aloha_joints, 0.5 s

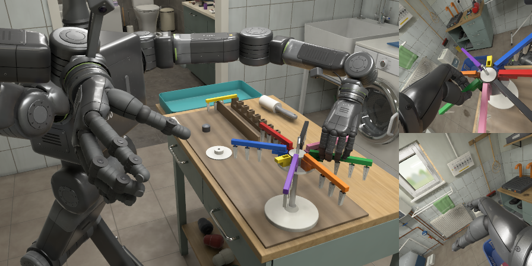R joints 6 125 17 137 -125 80 -11, 422 -378 506, 91 4 -42, 8 -99 8, 96, tips 15 -12 123, 21 106 124, 4 106 125, -13 107 122, -28 104 102. L joints 91 29 -95 48 133 -84 -80, 558 178 222, -7 -2 -100, 13 99 -3, 7, tips 16 -34 124, 21 -58 126, 5 -56 125, -12 -52 122, -28 -53 110. Torso joints 377. Base. Camera 617 -690 724, -38 80 -47, 91 41 -3
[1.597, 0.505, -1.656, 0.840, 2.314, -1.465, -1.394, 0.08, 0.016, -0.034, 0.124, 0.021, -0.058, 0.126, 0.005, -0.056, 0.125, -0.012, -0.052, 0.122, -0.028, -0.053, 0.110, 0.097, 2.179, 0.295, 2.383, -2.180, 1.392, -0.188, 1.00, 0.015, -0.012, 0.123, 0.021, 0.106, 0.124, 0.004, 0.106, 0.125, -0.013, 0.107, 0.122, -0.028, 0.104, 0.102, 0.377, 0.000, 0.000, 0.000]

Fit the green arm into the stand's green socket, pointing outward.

[1.598, 0.506, -1.656, 0.842, 2.314, -1.465, -1.392, 0.11, 0.016, -0.033, 0.124, 0.021, -0.060, 0.126, 0.004, -0.058, 0.125, -0.013, -0.053, 0.122, -0.028, -0.055, 0.110, 0.096, 2.179, 0.295, 2.383, -2.180, 1.393, -0.188, 1.00, 0.015, -0.012, 0.123, 0.021, 0.106, 0.124, 0.004, 0.106, 0.125, -0.013, 0.107, 0.122, -0.028, 0.104, 0.102, 0.377, 0.000, 0.000, 0.000]
